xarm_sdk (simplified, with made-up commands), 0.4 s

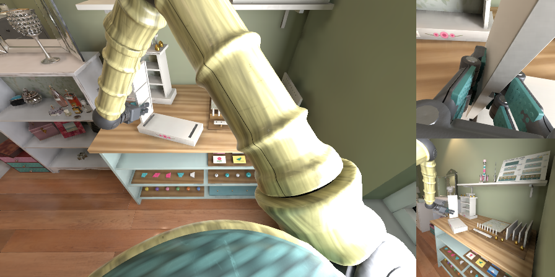R 851 -26 136, 71 -55 -44, -67 -73 -17, 12. Base. Camera 123 -33 614, 63 -29 -73, -42 -91 0
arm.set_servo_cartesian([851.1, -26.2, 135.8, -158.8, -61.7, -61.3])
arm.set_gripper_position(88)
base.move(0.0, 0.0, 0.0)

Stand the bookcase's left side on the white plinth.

arm.set_servo_cartesian([851.1, -26.9, 130.4, -158.8, -61.7, -61.3])
arm.set_gripper_position(0)
